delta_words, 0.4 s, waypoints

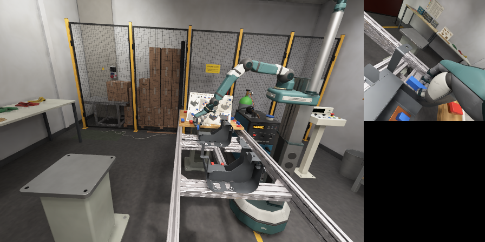R 158 454 1178, -2 100 -5, -100 -2 0, 8, tips 15 35 124, 22 58 125, 4 58 125. Base. Camera 517, 2 34 94, 100 -5 0

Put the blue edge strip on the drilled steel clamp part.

R down 4 away 1 tipaway 0 close 8t501519493i499489496m500492496
